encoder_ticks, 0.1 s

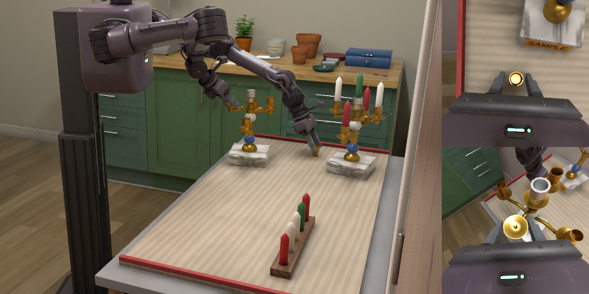R joints 102 4 -108 117 -55 -40 -22, 407 144 234, 55 44 -71, 62 -78 0, 53. L joints 73 24 -100 41 -36 3 -91, 733 216 50, 47 -18 -86, -37 -93 0, 44. Torso joints 756. Base. Camera 536 -1679 729, -8 94 -34, 100 9 1
3208,2092,824,3380,1427,1594,1800,53,2876,2317,907,2517,1633,2079,1015,44,756,0,0,2048

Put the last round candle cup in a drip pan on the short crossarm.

3207,2092,821,3380,1428,1592,1799,43,2874,2316,907,2515,1635,2078,1014,44,756,0,0,2048
